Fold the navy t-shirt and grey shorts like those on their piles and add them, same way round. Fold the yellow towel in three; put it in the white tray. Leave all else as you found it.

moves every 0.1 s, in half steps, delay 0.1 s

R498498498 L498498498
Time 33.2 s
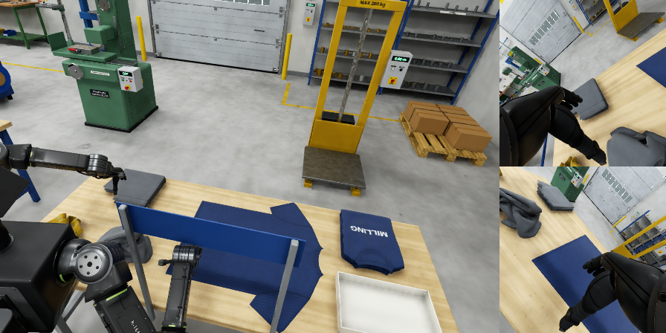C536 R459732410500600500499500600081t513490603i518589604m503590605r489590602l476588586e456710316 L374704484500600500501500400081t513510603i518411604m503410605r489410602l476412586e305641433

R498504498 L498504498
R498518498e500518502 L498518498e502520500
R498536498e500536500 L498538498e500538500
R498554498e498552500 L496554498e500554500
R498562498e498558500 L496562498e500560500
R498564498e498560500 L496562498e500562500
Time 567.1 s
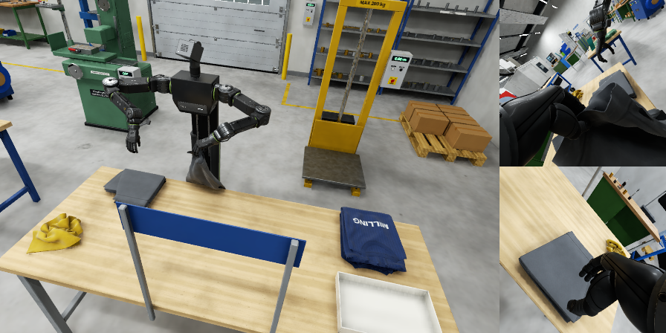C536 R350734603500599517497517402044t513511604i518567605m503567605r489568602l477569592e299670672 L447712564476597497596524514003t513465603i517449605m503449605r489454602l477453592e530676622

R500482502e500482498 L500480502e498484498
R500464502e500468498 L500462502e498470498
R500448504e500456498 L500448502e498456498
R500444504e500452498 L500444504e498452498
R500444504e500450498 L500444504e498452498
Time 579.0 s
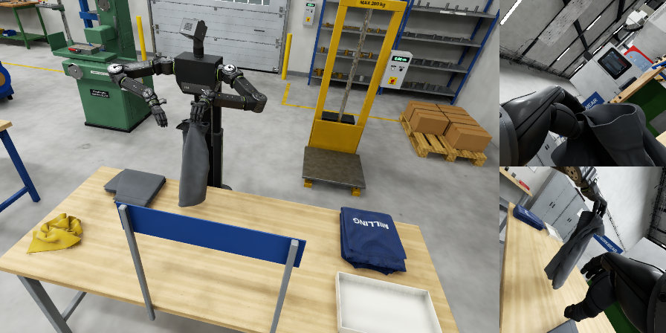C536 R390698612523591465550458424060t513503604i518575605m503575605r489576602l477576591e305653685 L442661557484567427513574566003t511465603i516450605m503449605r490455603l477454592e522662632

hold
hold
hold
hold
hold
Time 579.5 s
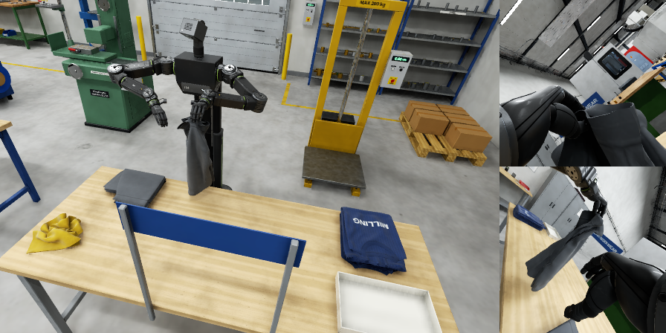C536 R390698613523591465550458424060t513503604i518575605m503575605r489576602l477576591e305653685 L443660558484567427513574566003t511465603i516450605m503449605r490455603l477454592e522662632

hold
hold
hold
hold
hold
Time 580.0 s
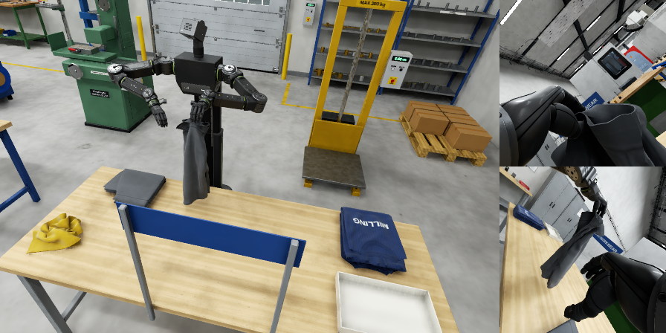C536 R390698613523591465550458424060t513503604i518575605m503575605r489576602l477576591e305653685 L443660557484567427513574566003t511465603i516450605m503449605r490455603l477454592e522662632

hold
hold
hold
hold
hold
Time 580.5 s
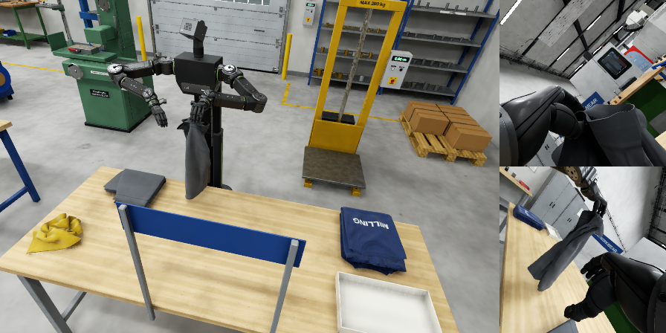C536 R390698613523591465550458424060t513503604i518575605m503575605r489576602l477576591e305653685 L443660557484567427513574566003t511465603i516450605m503449605r490455603l477454592e522662632

hold
hold
hold
hold
hold
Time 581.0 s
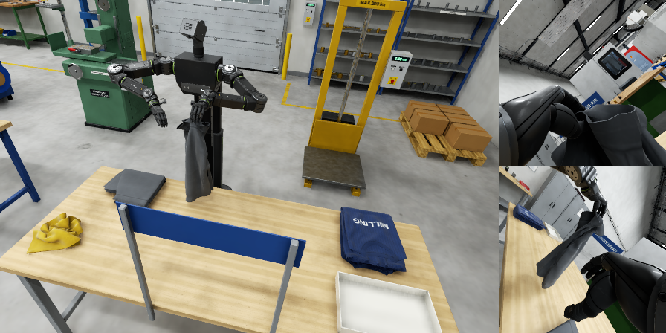C536 R390698613523591465550458424060t513503604i518575605m503575605r489576602l477576591e305653685 L443660557484567427513574566003t511465603i516450605m503449605r490455603l477454592e522662632

hold
hold
hold
hold
hold
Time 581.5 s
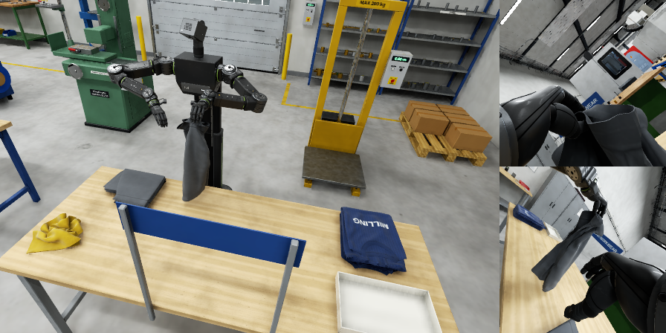C536 R390698613523591465550458424060t513503604i518575605m503575605r489576602l477576591e305653685 L443660557484567427513574566003t511465603i516450605m503449605r490455603l477454592e522662632

hold
hold
hold
hold
hold
